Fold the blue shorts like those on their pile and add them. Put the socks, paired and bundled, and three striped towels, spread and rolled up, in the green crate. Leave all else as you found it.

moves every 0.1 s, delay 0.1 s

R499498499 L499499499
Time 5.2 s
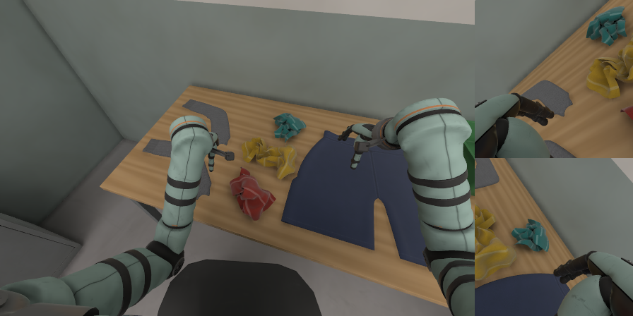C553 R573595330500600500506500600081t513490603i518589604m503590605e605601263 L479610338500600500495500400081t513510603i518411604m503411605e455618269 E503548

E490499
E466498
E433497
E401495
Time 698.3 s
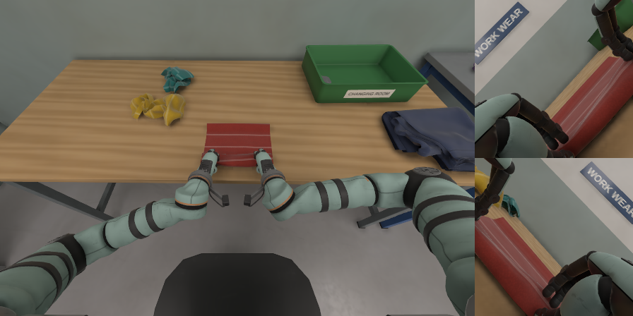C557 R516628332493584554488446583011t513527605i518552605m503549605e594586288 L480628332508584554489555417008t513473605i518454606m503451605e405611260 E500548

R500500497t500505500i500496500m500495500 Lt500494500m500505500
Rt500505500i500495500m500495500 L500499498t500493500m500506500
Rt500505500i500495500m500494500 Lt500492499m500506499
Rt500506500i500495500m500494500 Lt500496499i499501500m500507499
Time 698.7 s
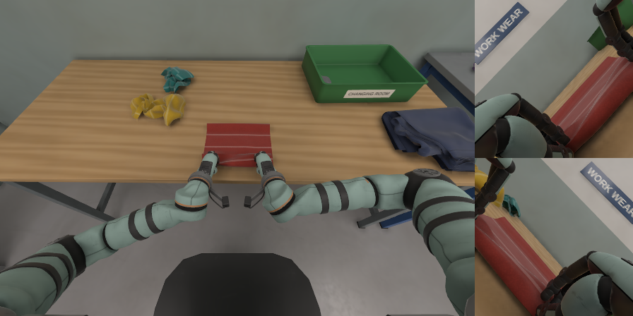C557 R516629331493584554488446583000t513532605i518547605m503543606e595587287 L480629331508584554489555417001t513470606i519458605m503455606e405612259 E500548

Rt499506500i500495500 Lt500490497i499504499m501504498
Rt500506499i500494499 Lt500484495i498508497m501505497
Rt500506499 Lt501478492i498511495m501506496
Rt500510497i499493498m501497498
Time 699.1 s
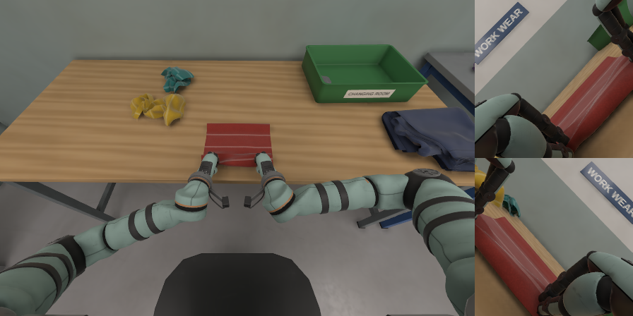C557 R516629331493584554488446583000t513535606i518544606m503539606e595587287 L480629331508584554489555417000t513470606i518458606m503457606e405612259 E500548

Rt501515495i499491496m501495497
Rt502519493i498489495m501494496 L500499500500500501500
hold
L500499499500500500500
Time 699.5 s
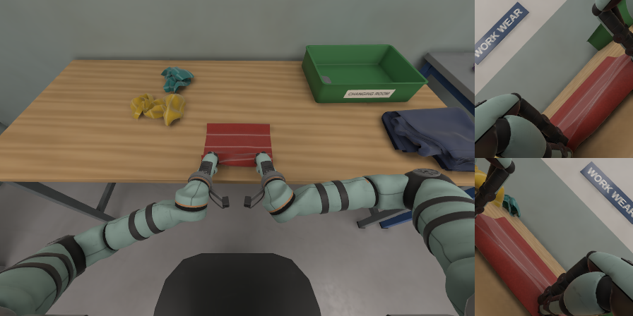C557 R516629331493584554488446583000t512536605i518541605m504538606e595587287 L480629331507584554488555417000t513469606i517457606m504457606e405612259 E500548

R500498499t503516494i500492496m500497498
R500496499t502502499i501501500m499508501 L499498499
R499494499501499500500t501483501i501517501m499522501 L499497499
R498493499t501477500i500521500m499527500 L500496499
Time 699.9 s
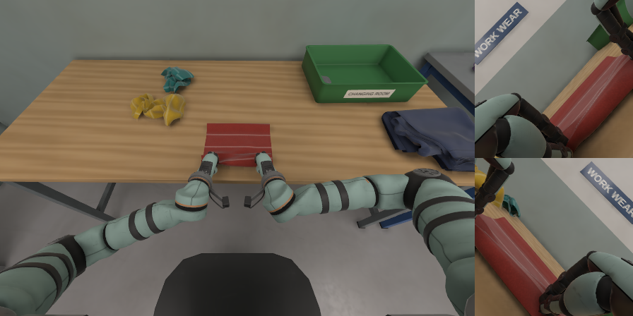C557 R516629331493584554488446583000t512537605i517543606m503540606e595586287 L480629331507584554488554417000t513469606i517457606m503457606e405612259 E500548

R497492499500498500500t500475499i500519499m501518499 L500496499
R497491499i500513499m501512499 L500495500e499497505
R496492499500498500500t500492499 L500495500
R495493499500497500500 L500495499
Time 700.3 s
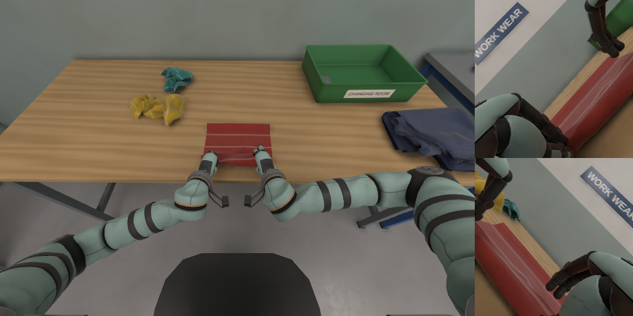C557 R515626331491584554486445583038t513514605i517564605m503564605e595585288 L480628331507584554488554417000t513469606i517457606m504457606e405611260 E500548

R494495499500497501500e498493506 L499495499
R493497499500497500500 L499495500499500501500
R493499499501496500500 L500495500498500501500
R493501498500496500500 L501495500498500500500
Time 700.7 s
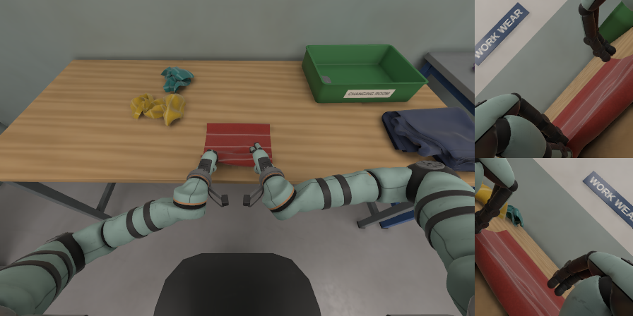C557 R512624331489584553483445582044t513511605i517567605m503567605e594583290 L480626332507584553488554417000t513469606i517457606m504457606e405611261 E500548

R493501498500497500500 L500495500498500500500
R493501498500497500500 L500496500
R493502499500497500500 L500497500499500500500
R494503499500497500500 L500497500
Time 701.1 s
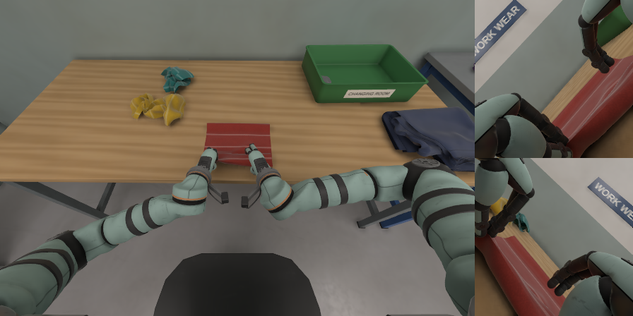C557 R509625331486584553479445581044t513511605i517567605m503567605e593583291 L480625332507586551488551415000t513469606i517457606m504457606e406611261 E500548

R495503499 L500497501499500500500
R496502498500499500500
R497501498500499500500 L500498499
R499500499
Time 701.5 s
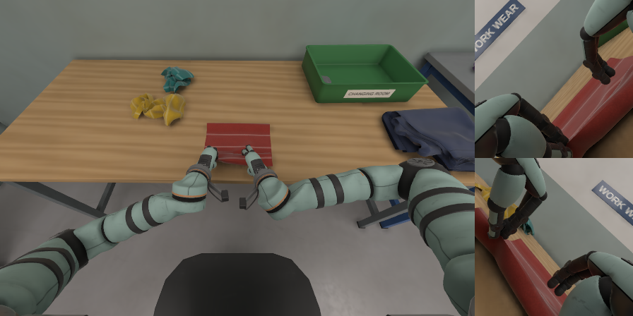C557 R506627331484584552476445580044t513511605i517567605m503567605e591583291 L480624332507587550488550414000t513469606i517457606m504457606e406610262 E500548

hold
hold
R498498499500499500500
R495498499500498500500 L500498499
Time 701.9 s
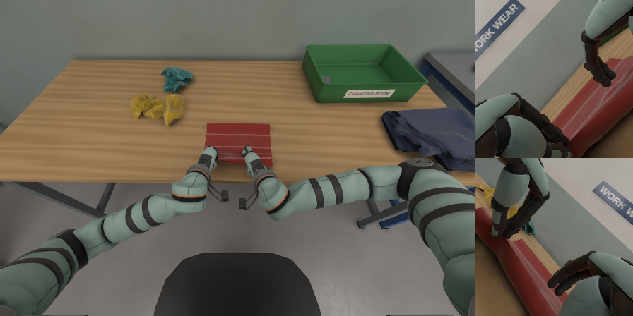C557 R506627331484584552476445580044t513511605i517567605m503567605e591583291 L480624332507587550488550414000t513469606i517457606m504457606e406610262 E500548

R493498500500497500500e496495506 L501497499
R491499500500496500500e495493507 L501497499
R491499500500495500500 L500497499
R491498500500495500500 L500496499
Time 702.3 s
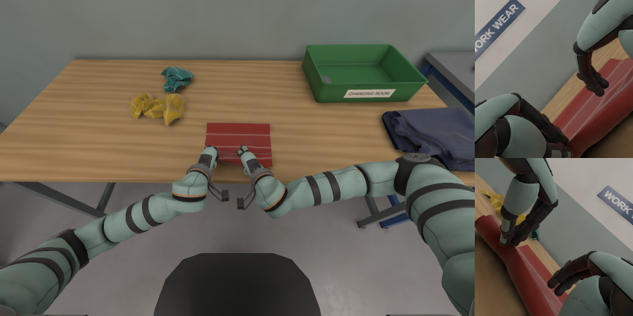C557 R502627331481584551471445579044t513511605i517567605m503567605e589582293 L480624332507587550488550414000t513469606i517457606m504457606e406611262 E500548

R491498501500494501500 L500496499
R491498502500493500500 L500495499
R493498504500494500500 L500495499
R495498506500495500500 L500495499
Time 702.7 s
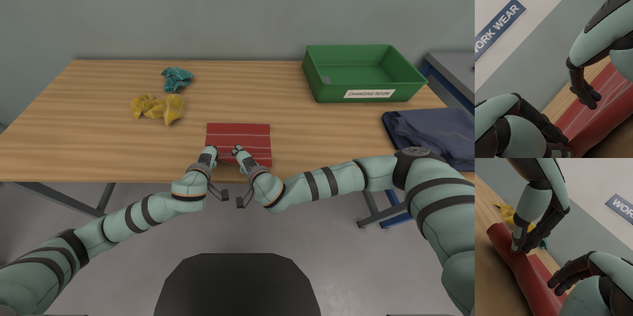C557 R498627332477584550464445576044t513511605i517567605m503567605e588579295 L480622332507587550488550414000t513469606i517457606m504457606e406610262 E500548

R497499506 L500495499
R499499504
hold
L500498499
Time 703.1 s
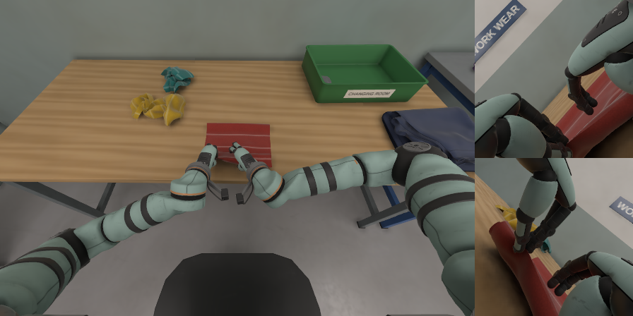C557 R497627334475584549462445574044t513511605i517567605m503567605e587577297 L480621332507587550488550414000t513469606i517457606m504457606e406610262 E500548

hold
hold
R500499502
R500499505e498496503
R501498508500501500500e498495503
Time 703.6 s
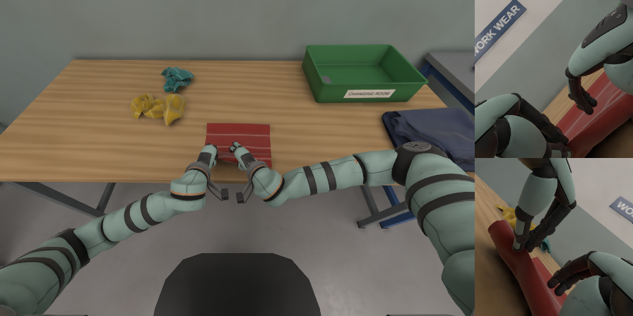C557 R497627335475584549462445574044t513511605i517567605m503567605e587577297 L480621332507587550488550414000t513469606i517457606m504457606e406610263 E500548

R503498509500502500500e499496502
R506498507500504500500e501500500
R510499503500506500500e502504498 L501499499
R511499501500507500500e504504496
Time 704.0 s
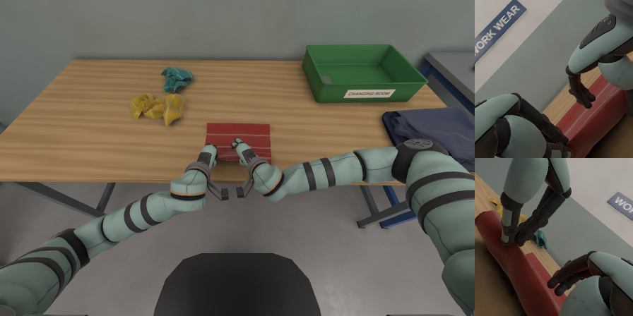C557 R499627339477584550465446576044t513511605i517567605m503567605e587575297 L480621332507587550488550414000t513469606i517457606m504457606e407610262 E500548

R512499500500506500500e504504496
R512498499500505500500e505503496 L500499499
R512498499500505500500e505503496 L500500500
R511498500501506500500e504503496 L500500500
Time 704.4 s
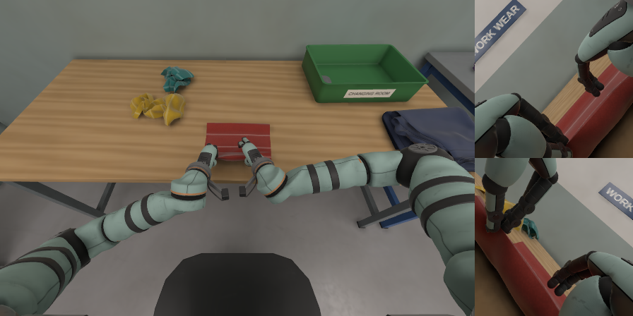C557 R505627339482584551472446579044t513511605i517567605m503567605e589577296 L480621332507587550488550414000t513469606i517457606m504457606e407611263 E500548

R511499499501506500500 L500501499
R512498499500506500500 L500501499
R512498499500506500500 L500502500
R511497498500506500500 L500503500
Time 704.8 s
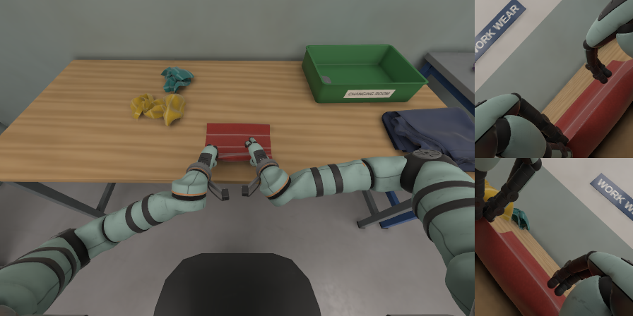C557 R509627339486584553479446581044t513511605i517567605m503567605e592579294 L480622332507587550488550414000t513469606i517457606m504457606e407611262 E500548

R511497498500506500500 L500504500
R508498499500505500500 L500503500
R505498499500504500500 L500502500
R503498498
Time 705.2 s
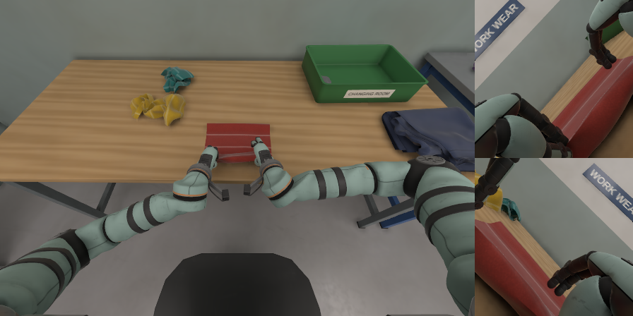C557 R514627339490584553486446583044t513511605i517567605m503567605e593581291 L480625333507587550488550414000t513469606i517457606m504457606e406611262 E500548

R501498499
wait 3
R500499498t500504500i500497500m500497500
R500500497t500506500i500495500m500495500
R501500497m500495500
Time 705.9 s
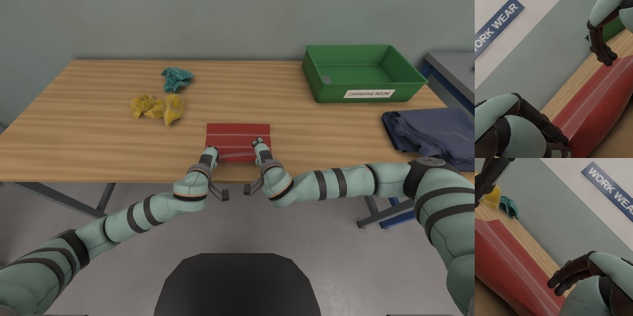C557 R515627339491584553487446583043t513512605i517567605m503567605e594582291 L480625333507587550488550414000t513469606i517457606m504457606e406611262 E500548

R501499497501501500500t500505500i500495500m500495500
R501499498t500504500i500495500m500495500
R500500498t500504500i500495500m500495500
R501501497t500504500i500495500m500495500
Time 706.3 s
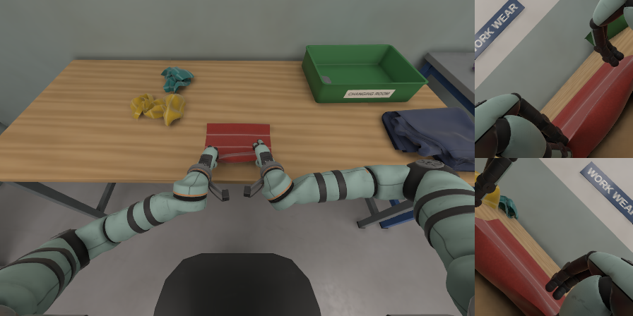C557 R515627338491584554488445583031t513518605i517561605m504561605e594583290 L480625333507587550488550414000t513469606i517457606m504457606e406611262 E500548

R501500497500500499500t500504500i500494500m500495500
R501500497t500505500i500494500m500495500e499498502
Rt499505500i500494500m500495500
R500500497t499505500i500494500m500495500
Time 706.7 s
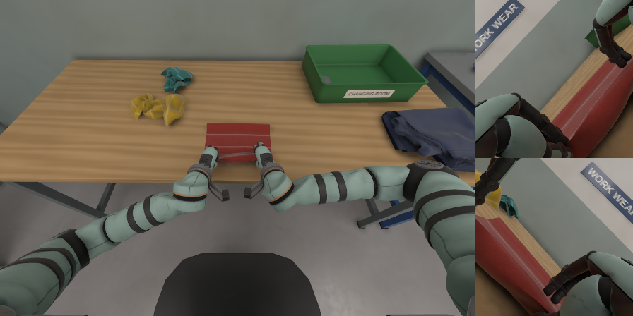C557 R515628337492584554487445583020t513522605i517554606m504555605e594583290 L480625333507587550488550414000t513469606i517457606m504457606e406611262 E500548

R501500497500501500500t500505500i500494500m500495500
R501500497t500505500i500494500m500495500
Rt500505500i500494500m500495500
R500499497t500506500i500493499m500495500
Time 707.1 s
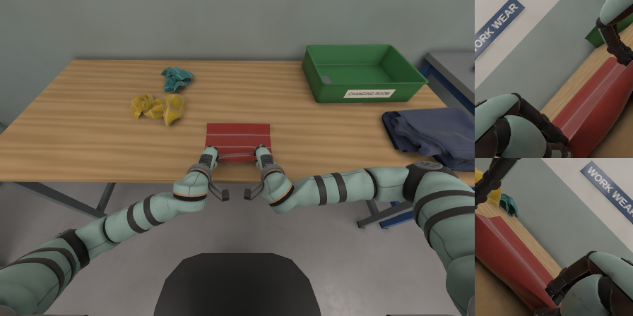C557 R516628336492584554488445583008t513528605i517547606m504549605e594583290 L480625333507587550488550414000t513469606i517457606m504457606e406611262 E500548

R501500497t500506500i500492498m500495500
Rt500507500m500494500
Rt500503499i500497499m500493499
Rt500507498i500496499m500496499
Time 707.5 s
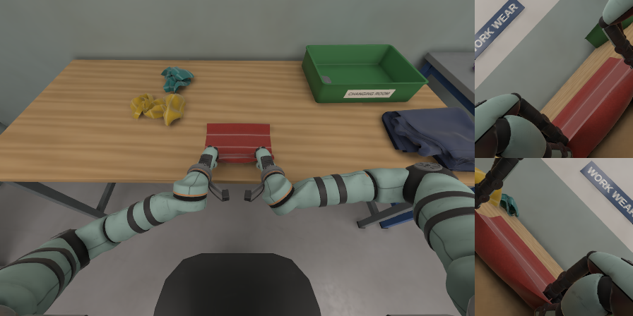C557 R516629336492584554488445583003t513529606i518545606m503545607e594584289 L480625333507587550488550414000t513469606i517457606m504457606e406611262 E500548

Rt501513496i499492497m500496497
Rt501519495i499488496m500495497
Rt502521493i498487495m501493496
hold
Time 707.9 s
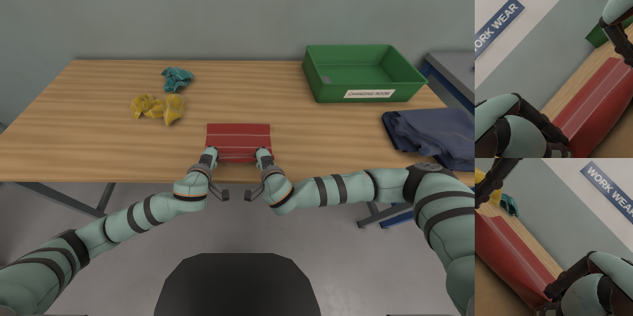C557 R516629336493584554488445583002t513530606i519545606m503544607e594584289 L480625333507587550488550414000t513469606i517457606m504457606e407611262 E500548

hold
Ri500486495
Rt502520493
L499498499499500500500
R500497500496500499500 L499497500497500500500
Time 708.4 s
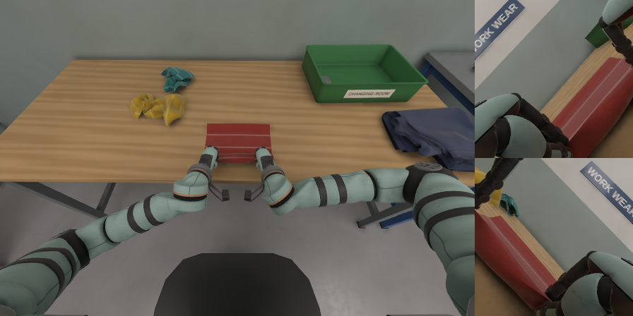C557 R516629336493584554488445583001t513531606i516544606m504544606e594584289 L480625333507587549488550414000t513469606i517457606m504457606e407611262 E500548

R500495501492500499500 L499496501494500501500e503497509
R500494501488500499500 L500496503490500502500e506496512
R500493502485500498500 L500495505487500502500e509497513
R500492503484500498500 L499494505486499502500e510497514
